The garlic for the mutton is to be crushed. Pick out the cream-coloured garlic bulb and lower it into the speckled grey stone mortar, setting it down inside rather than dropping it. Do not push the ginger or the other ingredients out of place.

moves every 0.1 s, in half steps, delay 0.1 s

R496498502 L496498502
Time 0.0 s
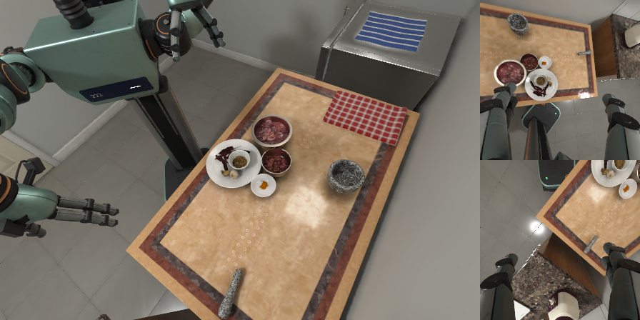C559 R407605278500600500598500519126t500425646i512574647m488574647e363568341 L465588387513588454437472428126t500575645i512426647m488426647e489570478

hold
L494498499
L491500495500502504500
Re499490506 L487502492501502508500
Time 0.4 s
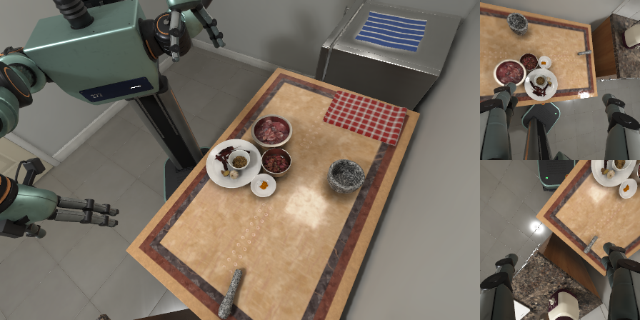C559 R407605278500600500598500519126t500425646i512574647m488574647e363569340 L464588386513588454437471428126t500575645i512426647m488426647e488569478

L484504486501502510500
Re499488506 L482506482501502512500
Re499486506 L475508479502504516500e515490478
Re498494502 L471510475502504518500e513486476
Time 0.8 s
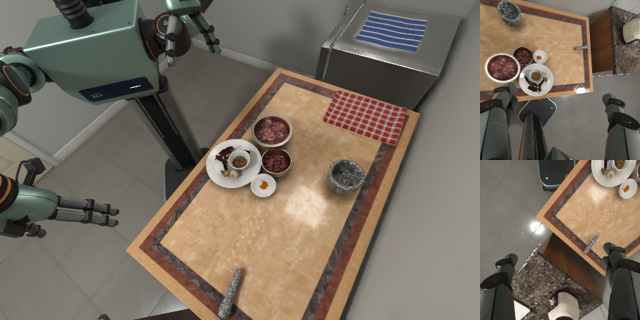C559 R407605278500600500598500519126t500425646i512574647m488574647e363569341 L461589383505589455438467428126t500575645i512426647m488426647e491568475

Re500502500 L468512472503504522500e513486472
Re500502500 L464512468503504526500e518488468
Re500504500 L462514466503502528500e520490463
Re500504500 L459516465506500532500e523490459
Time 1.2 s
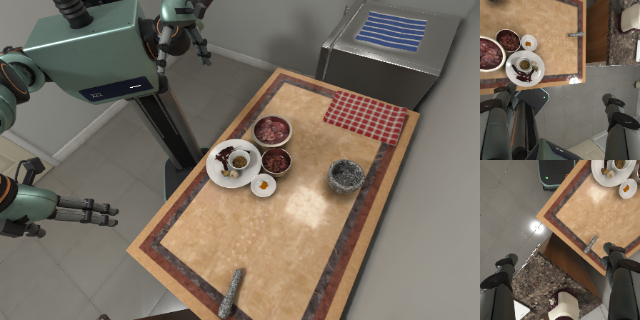C559 R407605278500600500598500519126t500425646i512574647m488574647e363568341 L453593375486590458444458429126t500575645i512426647m488426647e495563468

Re500502500 L457516463506500536500e525492457
Re500502500 L455514461507498537500e525496455
Re500502498 L453516459509494539500e525498453
L453516459511492543500e526500449
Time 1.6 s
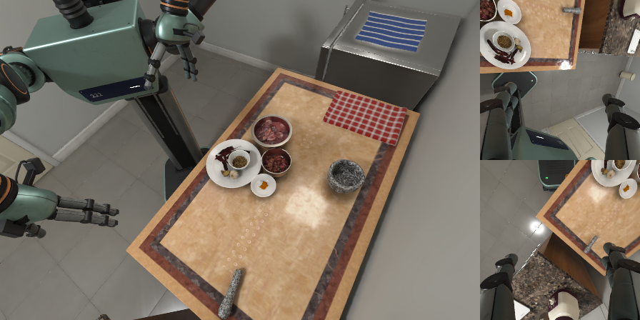C559 R407605278500600500598500519126t500425646i512574647m488574647e363568341 L445596368466586462456450426126t500575645i512426647m488426647e498561461

L455516457511490545500e526506449
Re498494504 L458518453514486547500e528510446
Re497476508 L462518454515482544500e528514446
Re497474508 L466518454518478546500e528518448
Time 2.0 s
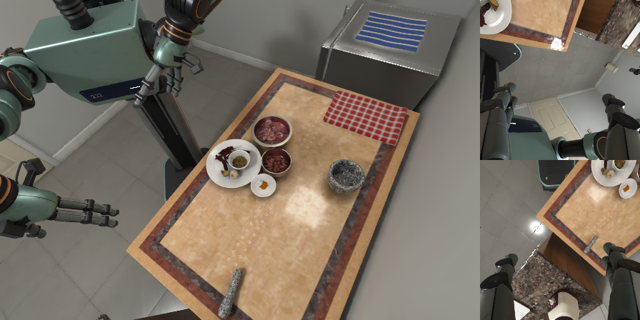C559 R407605278500600500598500519126t500425646i512574647m488574647e364571340 L436600358442575467480448417126t500575645i512426647m488426647e503562450

R495498507e497478508 L470522451520474548500e526522449
L477526446522472548500
L486530447524470545500
L494538446526466545500
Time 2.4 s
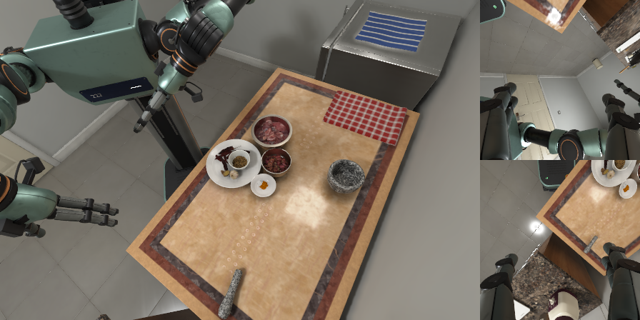C559 R407604278500600500598500519126t500425646i512574647m488574647e363568341 L430605346425556465513461409126t500575645i512426647m488426647e509566439

L499544446527462543500
L508552449531458541500
L517560454533458538500
L523570457533456536500
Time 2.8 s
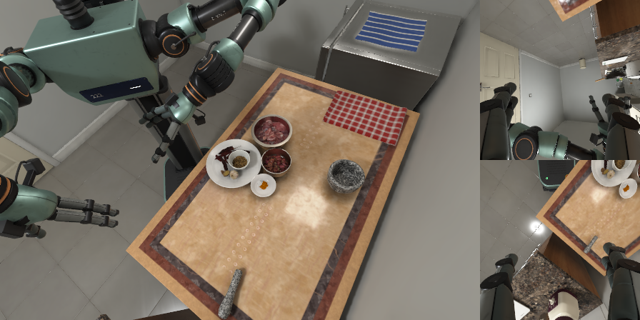C559 R407605278500600500598500519126t500425646i512574647m488574647e363569341 L431616334421540453548491413126t500575645i512426647m488426647e513574431

L529576460535452536500
L534580464537446538500
L539578469537440538500
L542568477534440534500
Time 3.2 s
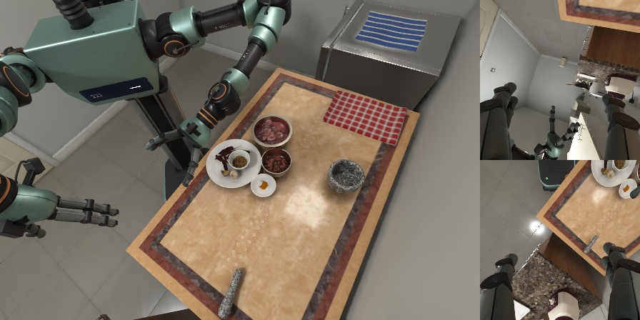C559 R407604278500600500598500519126t500425646i512574647m488574647e363569341 L439632325432533435573529438126t500575645i512426647m488426647e516586428

L543562487534442532500
L542560497533444526500e501536510
L541562507533448522500e500538514
L539566520535450520500
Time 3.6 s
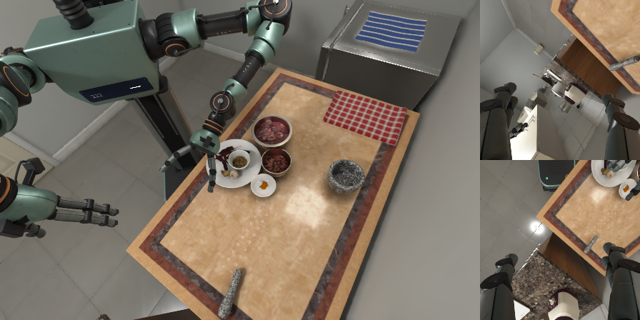C559 R407604278500600500598500519126t500425646i512574647m488574647e363569341 L449647321455538419580557482126t500575645i512426647m488426647e517595429

L538568528534454518500
L533568536534458516500e498528514
L527566541534462514500e496528517
L522560546531466510500e498522514
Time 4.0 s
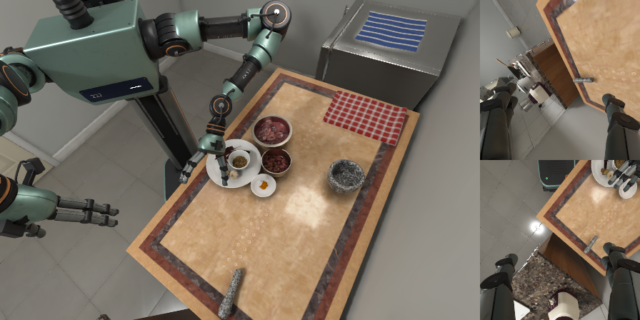C559 R407604278500600500598500519126t500425646i512574647m488574647e363568341 L457662327475554419571567523126t500575645i512426647m488426647e517603433

L518556550531470508500e497518512
L514548549529474507500e497514510
L510542547527478507500e497512510
L507538545525480505500e497512508
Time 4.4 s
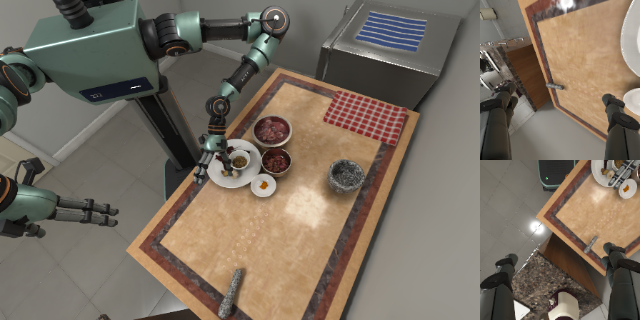C559 R407604278500600500598500519126t500425646i512574647m488574647e363568341 L461675337488569429558563551126t500575645i512426647m488426647e516608437

L505530540521484504500e497508506
Re500496502 L502522534516488502500e498506504
L501516528512490503500e498504504
L500510520508494501500e498502504
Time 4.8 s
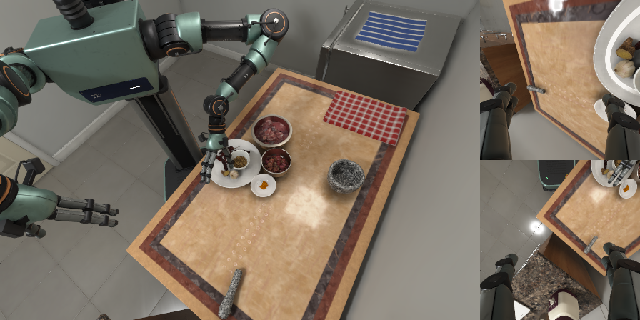C559 R407605278500600500598500519126t500425646i512574647m488574647e363569341 L462682345493578438550556566126t500575645i512426647m488426647e515610438

L499504512506498501500
hold
L498498502500500500500
hold
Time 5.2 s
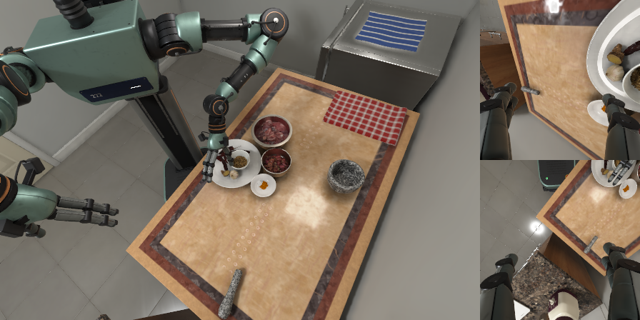C559 R407605278500600500598500519126t500425646i512574647m488574647e363568341 L462683347493581441548554569126t500575645i512426647m488426647e515610439

hold
hold
L500498502500498500500t500499500i500501500m500501500
L504502503500494500500t500491500i500509500m500509500
L509508505502488502500t500488500i500512500m500512500
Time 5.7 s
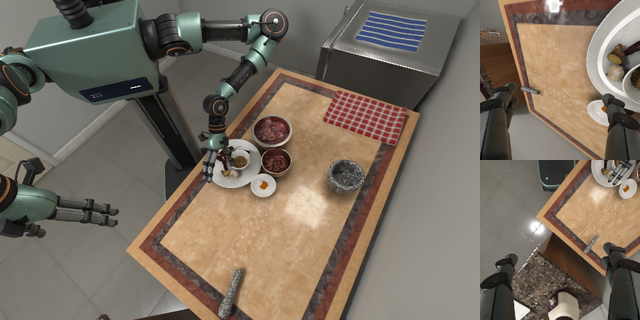C559 R407605278500600500598500519126t500425646i512574647m488574647e363568341 L463683347494580441547554570126t500572646i512429647m488429647e514612440

L511516507504484503500t500489500i500511500m500511500
L511520509505480505500t500492500i500511500m500511500
L511524511507474505500t500494500i500511500m500511500
L509524511509470505500t500494500i500511500m500511500
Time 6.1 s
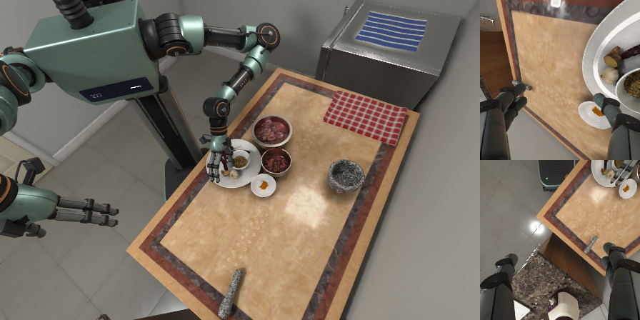C559 R407604278500600500598500519126t500425646i512574647m488574647e363568341 L466687348499582443536553576101t500560646i512442647m488442647e509626447

L505522511508470503500t500494500i500511500m500511500
L505520511508472501500t500493500i500511500m500511500
L503518512508470501500t500492500i500511500m500511500
L501516512508470501500t500492500i500511500m500511500
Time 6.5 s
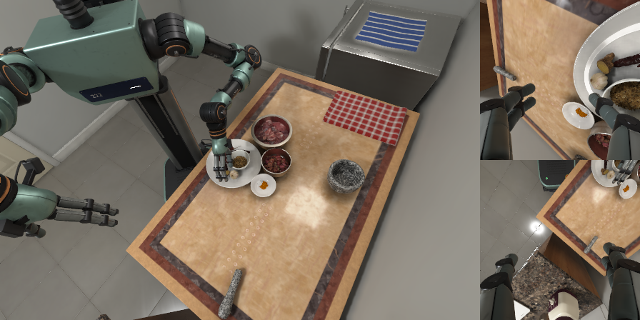C559 R407604278500600500598500519126t500425646i512574647m488574647e363568341 L467693350508586449517549585079t500553646i512456647m488456647e491649454

L498516514510470499500t500491500i500512500m500512500
L498514514510470499500t500491500i500505500m500505500
L495512513510470499500t500491500i500505500m500505500
L497512512510470499500t500489500i500504500m500504500
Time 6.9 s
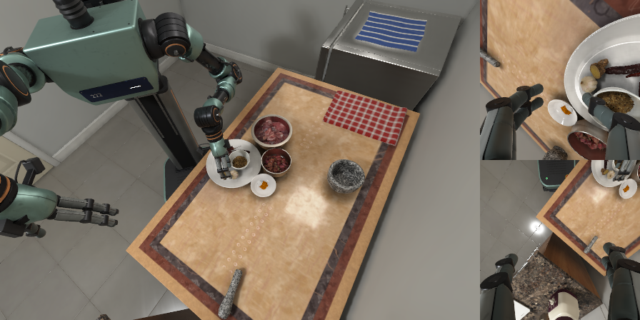C559 R407604278500600500598500519126t500425646i512574647m488574647e363568341 L468697353519589460495542591057t500540646i512467647m488467647e465668452

L497512512510470499500t500498499i500503499m500503499
L497512512512470499500t500491498i500510498m500510498
L495512513512470499500t500497500i500502500m500502500
L495512511510472497500t500490498i500506499m500506499
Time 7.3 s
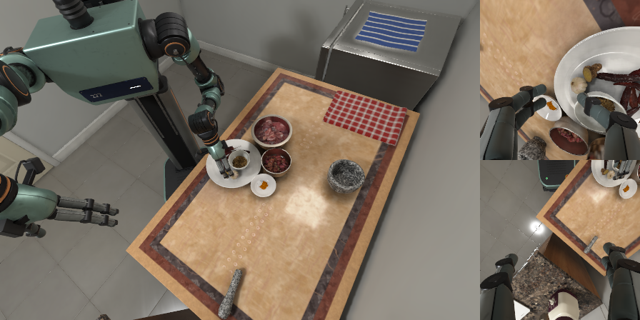C559 R407605278500600500598500519126t500425646i512574647m488574647e363568341 L467699355526592470478536591042t500533645i512473646m488473646e450674448

L495512511510472497500t500499501i500496501m500496501
L495510509510476497500
L497508506508478497500
L497506506508482497500t500501500
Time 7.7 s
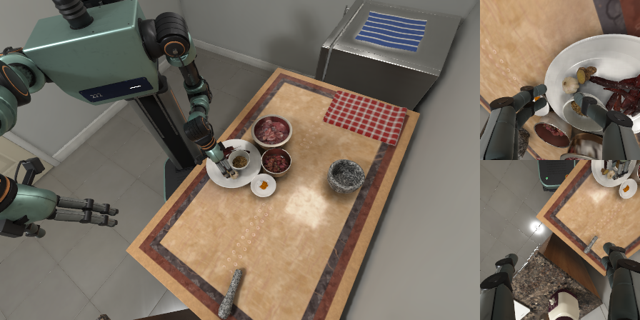C559 R407605278500600500598500519126t500425646i512574647m488574647e363568341 L467702357532593482461530587042t500530646i512471647m488471647e435677441

L498506504506486497500
L498504502504490500500
hold
L498498502
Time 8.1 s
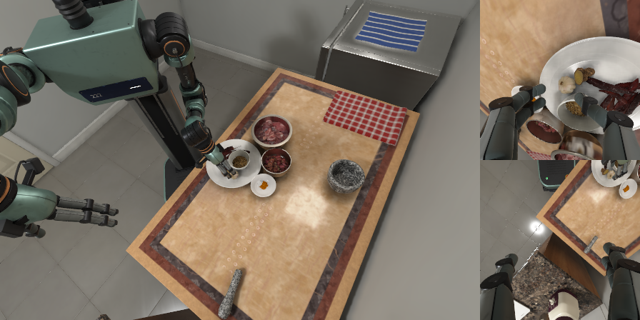C559 R407605278500600500598500519126t500425646i512574647m488574647e363568341 L467704358534593489453527584043t500531646i512470647m488470647e430677437

L498498502500500498500
hold
L498498502
hold
